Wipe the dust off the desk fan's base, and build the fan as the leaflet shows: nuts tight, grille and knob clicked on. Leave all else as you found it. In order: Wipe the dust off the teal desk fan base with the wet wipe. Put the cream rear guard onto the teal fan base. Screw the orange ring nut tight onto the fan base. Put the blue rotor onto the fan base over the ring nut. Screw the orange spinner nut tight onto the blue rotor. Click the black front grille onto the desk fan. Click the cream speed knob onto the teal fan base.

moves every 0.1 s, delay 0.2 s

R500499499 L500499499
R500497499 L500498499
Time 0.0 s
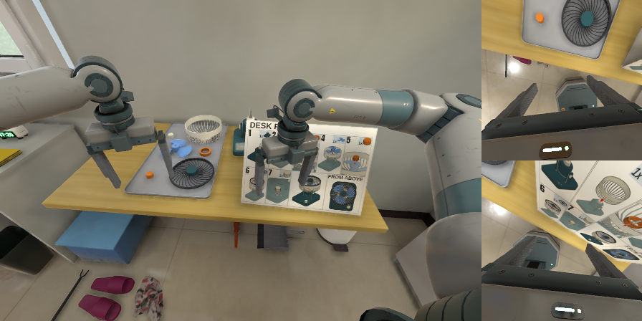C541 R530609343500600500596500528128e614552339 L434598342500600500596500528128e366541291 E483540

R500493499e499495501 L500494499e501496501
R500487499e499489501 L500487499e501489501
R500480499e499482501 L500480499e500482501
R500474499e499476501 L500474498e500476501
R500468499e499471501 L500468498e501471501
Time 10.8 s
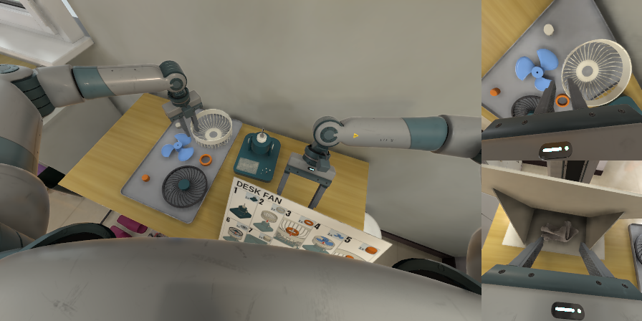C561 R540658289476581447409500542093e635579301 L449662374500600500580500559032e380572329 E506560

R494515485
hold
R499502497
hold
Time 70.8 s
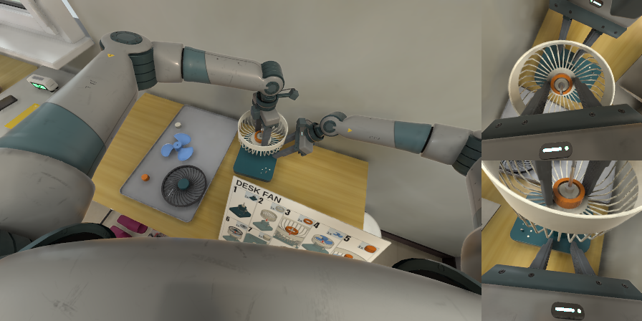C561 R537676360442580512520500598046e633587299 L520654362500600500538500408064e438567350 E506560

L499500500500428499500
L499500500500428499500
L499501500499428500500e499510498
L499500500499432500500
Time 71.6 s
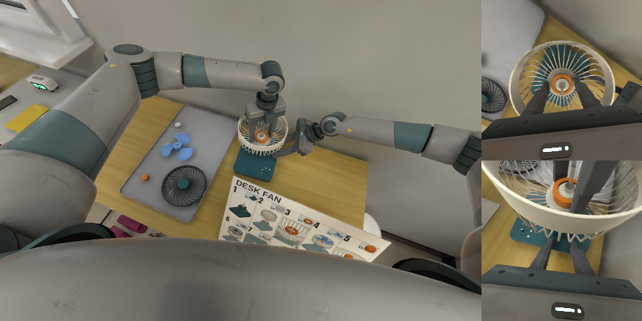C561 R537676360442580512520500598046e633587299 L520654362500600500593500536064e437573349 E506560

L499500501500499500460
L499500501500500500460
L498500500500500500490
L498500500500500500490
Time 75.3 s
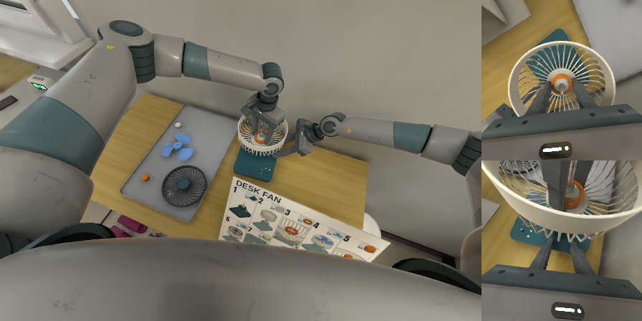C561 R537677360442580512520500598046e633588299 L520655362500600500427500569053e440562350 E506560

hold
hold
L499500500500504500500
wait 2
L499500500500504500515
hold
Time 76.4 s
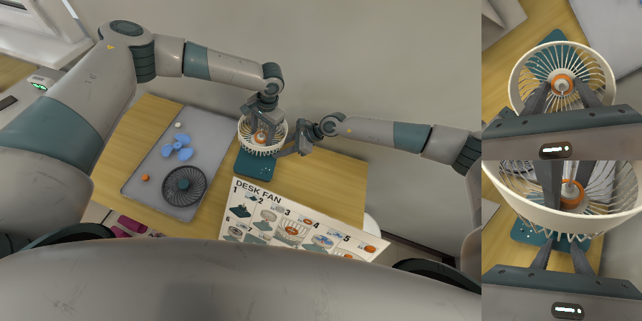C561 R537677360442580512520500598046e633588299 L520655362500600500431500573068e440562350 E506560

L499491501e501492501
L499481501e499487501
L499467501e499476502
L498455500500499500500e497471502
Re496505503 L493447498500495500500
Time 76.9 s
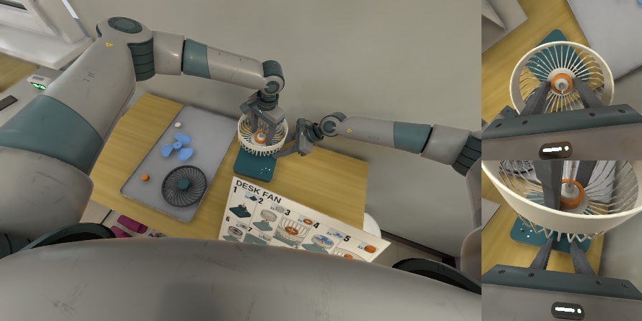C561 R537677360442580512520500598046e633588299 L520653362500600500432500573068e440560350 E506560

L486444496500490500500
L469453493499484500500
L452468490499479500497
L438485490499476500500
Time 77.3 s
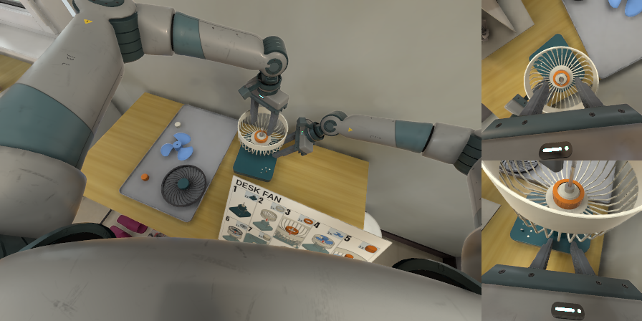C561 R537676360442580512520500598046e633587299 L519637361500600501429499570068e437548351 E506560

L432498490499475500500
L430509493499475500500
L430515495499476500494e439505483
L431521498499476501500
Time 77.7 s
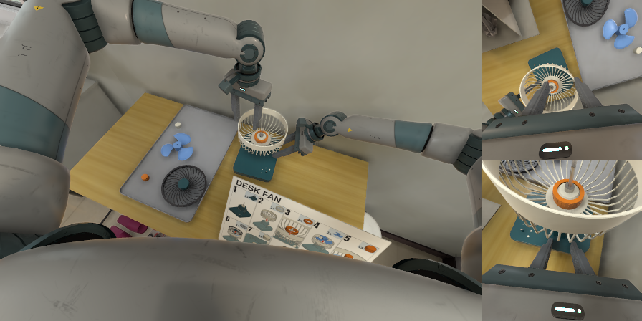C561 R537676360442580512520500598046e633587299 L502630359500600500414500550065e419544349 E506560

L431525500500476501497
L432529502500475501500
L433530505500475500497
L435532508500475500500
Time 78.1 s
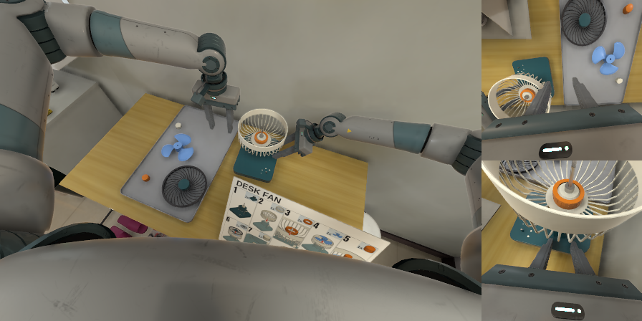C561 R537677360442580512520500598046e633587299 L480636358500600500403500525056e399547343 E506560

L437534510500475500500e456516473
L438536512500475500500
L440539514500475501500
L442541516500476501500
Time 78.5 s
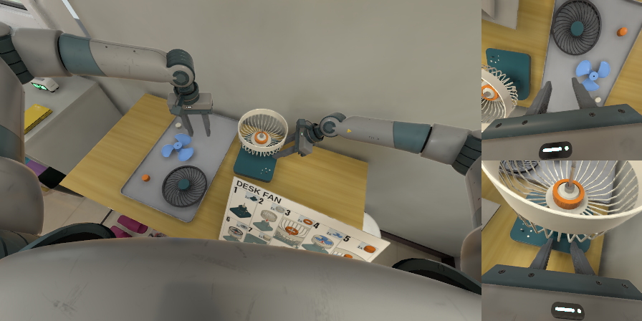C561 R538677360442580512520500598046e633587299 L459646360500600500400500497053e382553334 E506560

L445544517500476500500
L452546516500477500500
L460545515500479500500
L472539511500483501500e498516496
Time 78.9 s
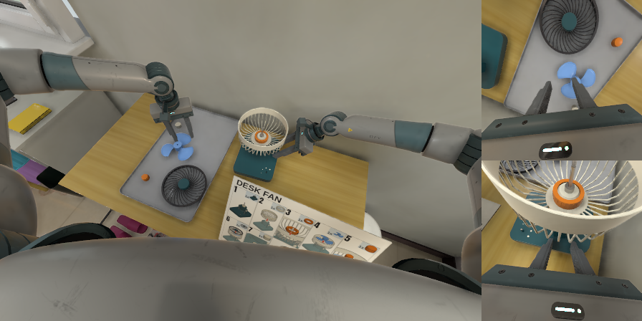C561 R538676360442581512520500598046e634587299 L441658365500600500405500470053e372558326 E506560

L482530508501487501500
L492519504
L496510502501496500500
hold
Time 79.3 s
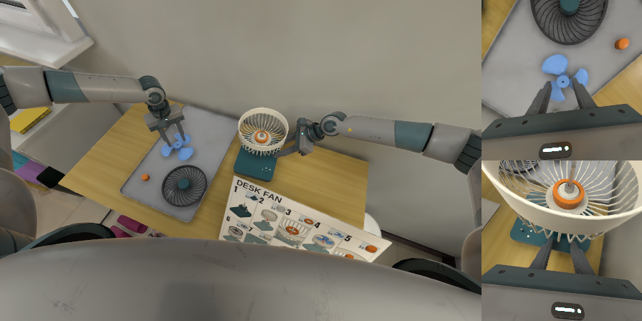C561 R538676360442581512520500598046e634587299 L430671369500600499413500451053e370564324 E506560

hold
L500500500
hold
hold
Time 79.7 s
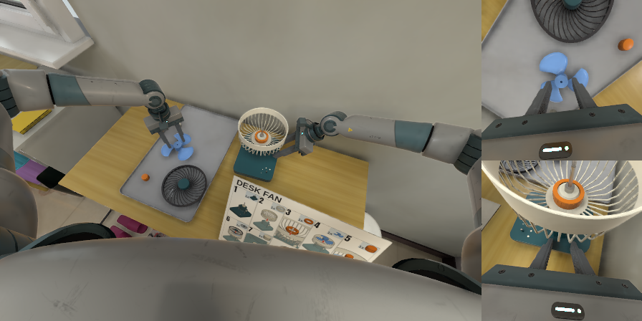C561 R538676360442581512520500598046e634587299 L429674369500600500415500448053e370565324 E506560

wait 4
L501500500
hold
hold
L501505501
L501510501
L501514501
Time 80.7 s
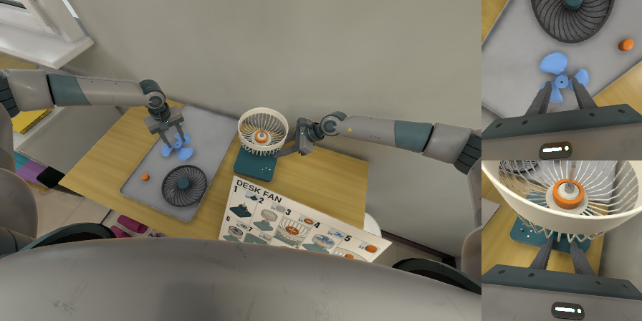C561 R538676360442581512520500598046e634587299 L429674369500600500415500448053e370565324 E506560

L500514500
L500511500
hold
hold
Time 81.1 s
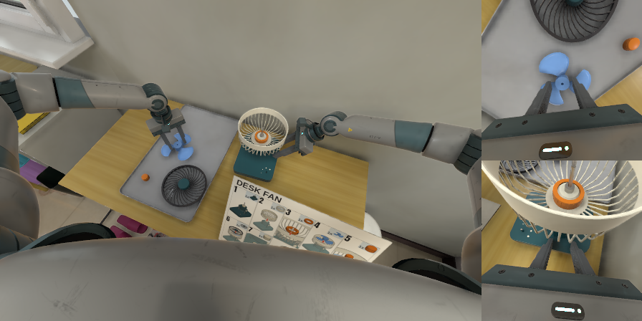C561 R538676360442581512520500598046e634587299 L430678369500600500415500448053e371567324 E506560

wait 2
L500500500500500500460
L500500500500500500460
L500500500500500500460
L499500500500500500490
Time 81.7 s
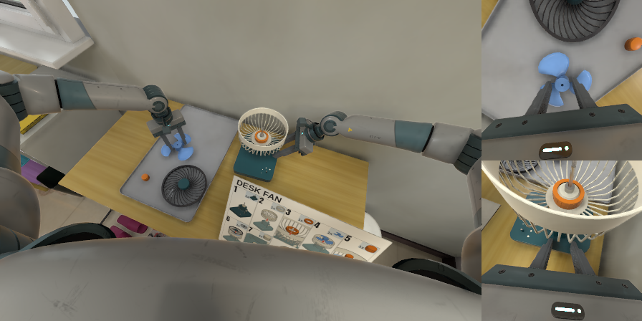C561 R538676360442581512520500598046e634587299 L430679369500600500415500448053e372568324 E506560

L499495500500500500490
L500487500500499500490
L502472501500496500500
L505457500499490500500
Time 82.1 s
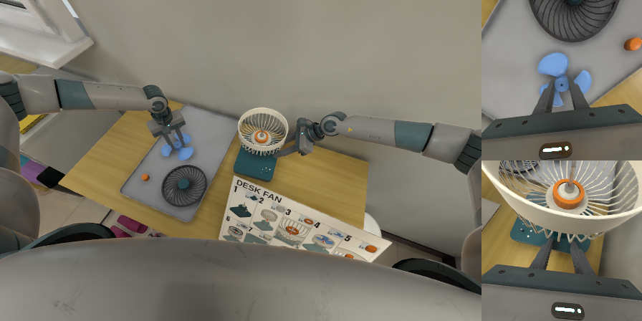C561 R538676360442581512520500598046e634587299 L429678369500600500415500448035e372568324 E506560

L510444499499485500500e494473499
L518437499499481500500e499470503
L527435498499478500500e504470507
L536438497499477500500e514472514
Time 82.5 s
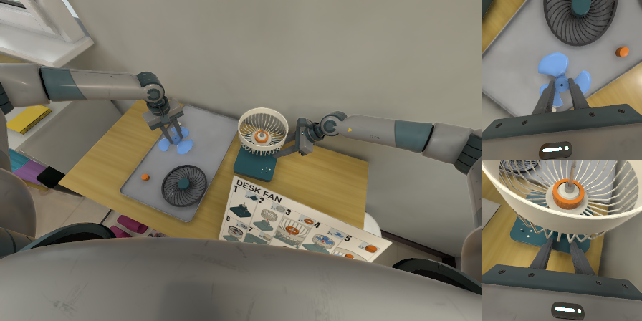C561 R538676360442581512520500598046e634587299 L432664369500600500421500439035e370563323 E506560

L545443497499477500500
L552448497500477500500
L558455496500478500500
L562460495500478500500
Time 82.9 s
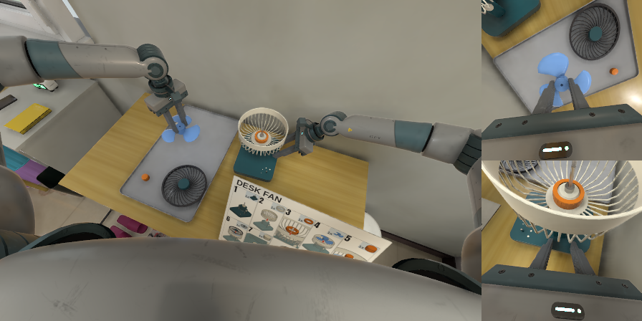C561 R538676360442581512520500598046e634587300 L443645369500600500439500421035e372554326 E506560

L565465495499477500500e547483530
L567470495499477500500e552485530
L569475495500477500500e557484529
L571479495500477500500
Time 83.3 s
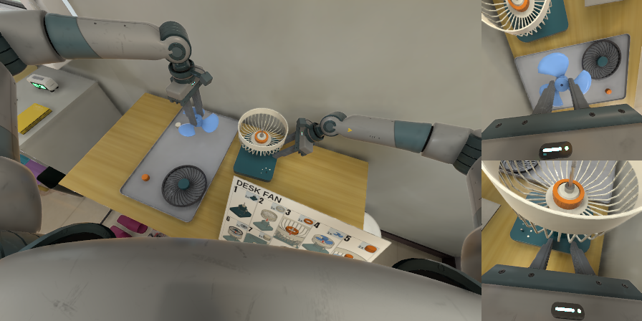C561 R538677360442581512520500598046e634587299 L463632367500600500461500408035e384548335 E506560

L572483495500477500500
L572486495500477499500
L573491494500477499500
L573495494500477499500e568499516
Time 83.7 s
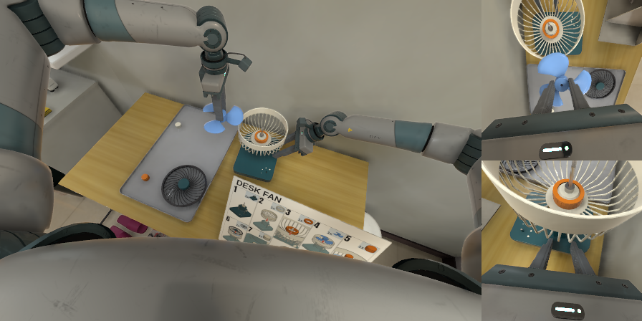C561 R537676360442580512520500598046e633587299 L486625365499600500486500401035e403543344 E506560

L570502495500478499500e569501513
L566509496500479499500e564505509
L553516496500483499500
L534519497501488500500
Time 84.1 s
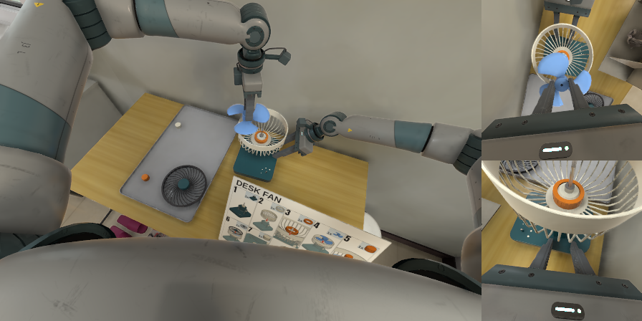C561 R537677360442580512520500598046e633587299 L509624363500600499511499401035e424543349 E506560

L517517499501493500500
L506511500
hold
hold
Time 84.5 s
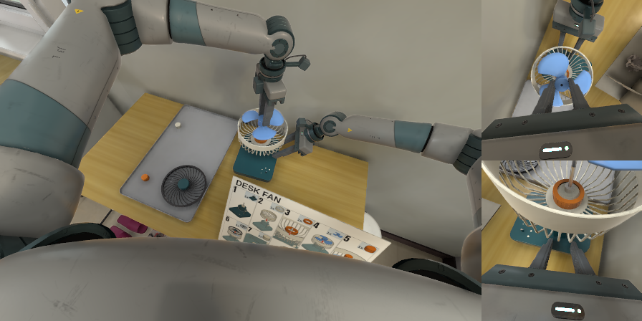C561 R537676360442580512520500598046e633587299 L520630362499600500524500403035e438546351 E506560

hold
hold
L499500500
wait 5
L498500500
hold
hold
L497506500
L497511500
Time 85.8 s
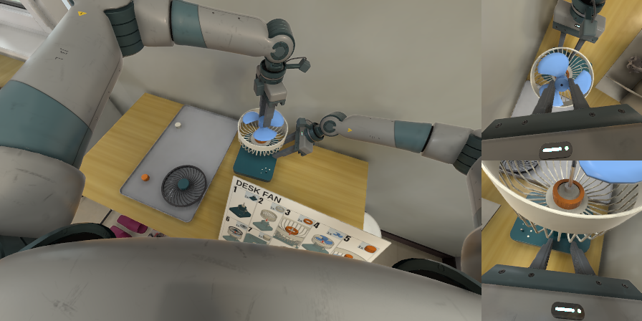C561 R537676360442580512520500598046e633587299 L521630362500600500525500403035e438547351 E506560

L497514500
L498514501
L498515501
L498517501
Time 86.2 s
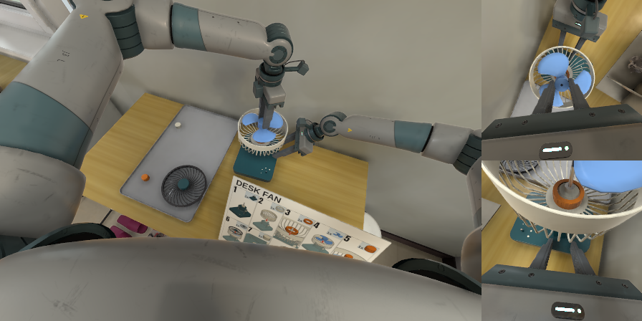C561 R537676360442580512520500598046e633587299 L520633362500600500525500403035e438548351 E506560

L499521500
L498524500
L498523501
L498518501
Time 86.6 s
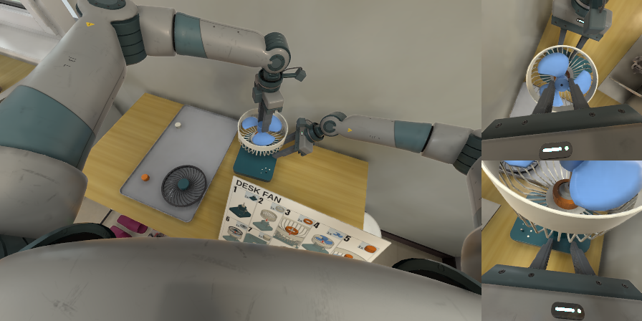C561 R537676360442580512520500598046e633587299 L520638362500600500525500403035e438552351 E506560

hold
L498505501
hold
hold
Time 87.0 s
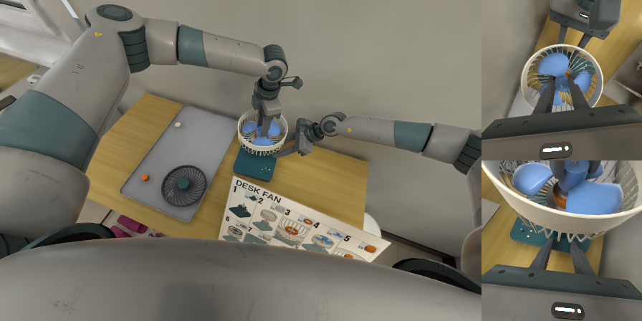C561 R537676360442580512520500598046e633587299 L520645362500600500525500403035e438556351 E506560

hold
L498500501500500500517
hold
hold
hold
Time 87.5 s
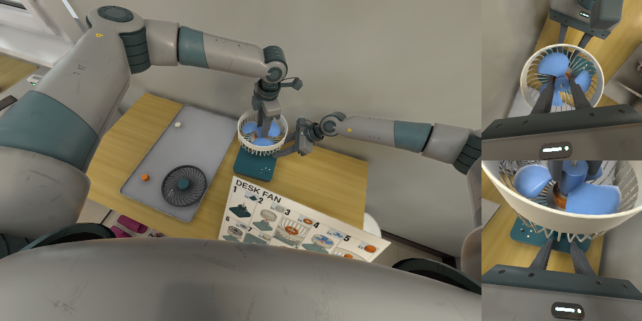C561 R537676360442580512520500598046e633587300 L520645362500600500525500403052e439556351 E506560

hold
L500500500
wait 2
L499500500
hold
L499498500e500497500
L499491500e499493500
L497482499500499500500e498486501
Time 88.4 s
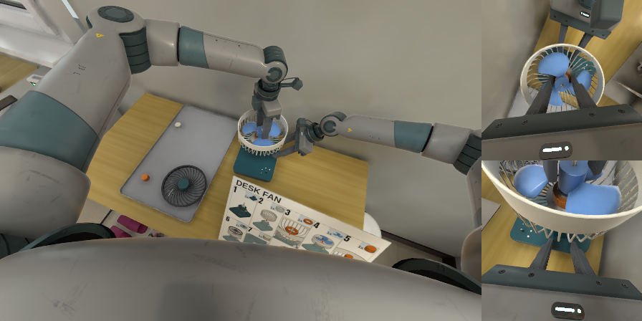C561 R537676360442580512520500598046e633587299 L520645362500600500525500403052e439556351 E506560

L491469495500495500500
L482462488500491500500
L466465480500486500500
L451477472499483500500
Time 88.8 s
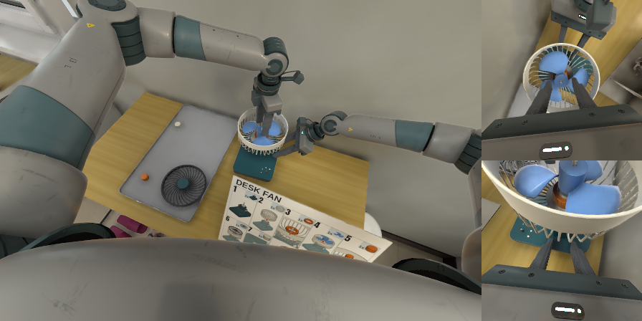C561 R537675360442580512520500598046e633586299 L519637361500600500528500404052e438551351 E506560

L441492468499481500500
L436502467499480500497e440496489
L434510468499480500500
L433514470499479500500
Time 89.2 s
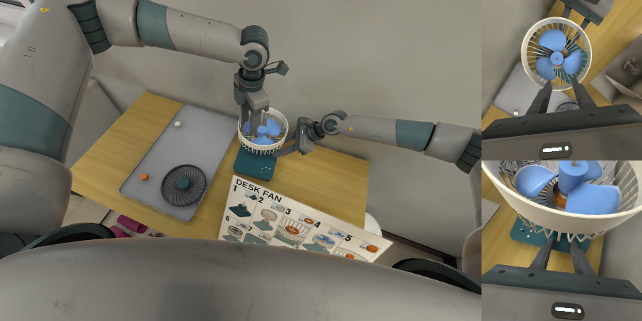C561 R537675360442580512520500598046e634586299 L504630353500600501545500411052e424545350 E506560

L432517472499479500500
L432519474499480500497
L432520476499480500500e437512471
L433522478499480501500e439511468
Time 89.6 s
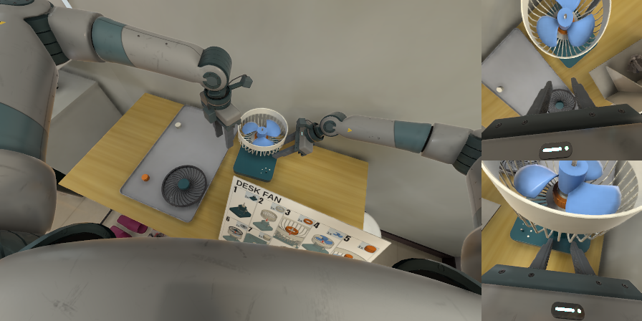C561 R537677360442580512520500598046e633587299 L483636344501600501564500423046e403548344 E506560

L433524481499480501500
L433525483500480501497
L432526485500480500500
L432527486500480500500
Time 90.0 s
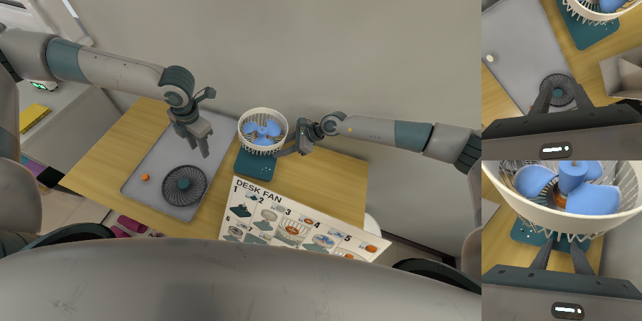C561 R537676360442580512520500598046e634587299 L462642337500600500580500439043e383551334 E506560

L432528488500479500500e447511447
L433529490500479500500
L433530492500480501500
L434531494500480501500
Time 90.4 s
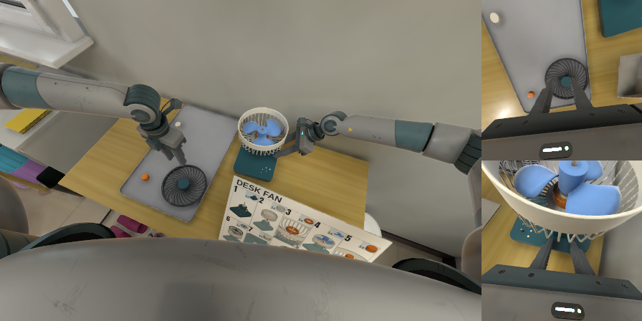C561 R538676360442581512520500598046e634587299 L440651333501600500591499459043e363556318 E506560

L434533496500480501500
L436534498500480500500
L440535500500481500500e480505462
L447535501500482500500e487503473
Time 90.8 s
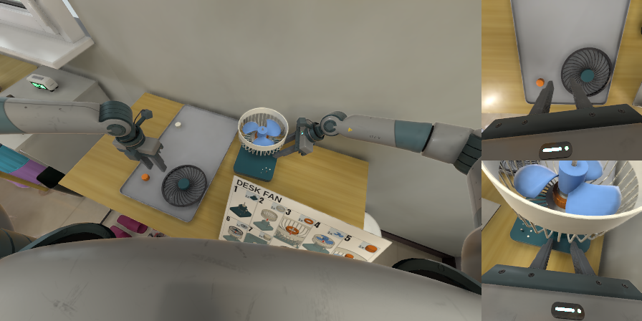C561 R538676360442581512520500598046e634587300 L419662331500600500598500481043e350559301 E506560

L460532502500485501500
L473526502500489501500
L485516502
L493508501
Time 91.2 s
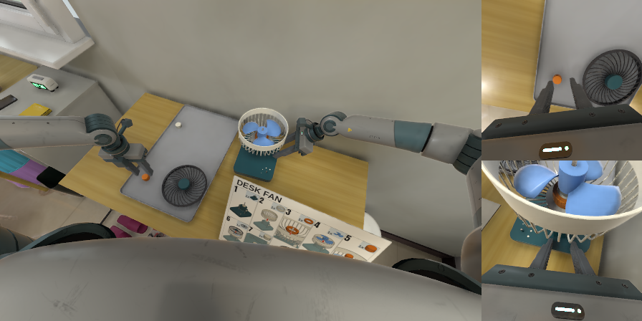C561 R538676360442581512520500598046e634587300 L403673332500600500600500500043e344561290 E506560

hold
hold
hold
hold
hold
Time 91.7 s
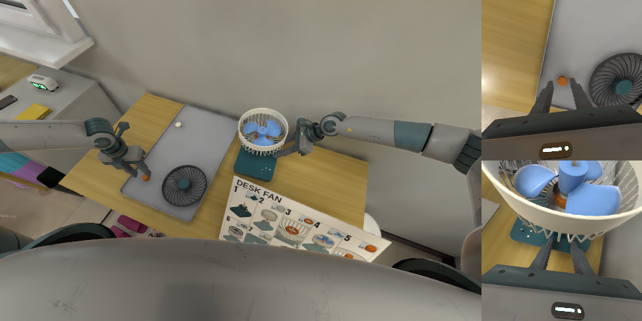C561 R538676360442581512520500598046e634587300 L400676332500600500600500504043e344562290 E506560

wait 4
L501500500
L502500500
hold
hold
hold
L501504499
L501508499
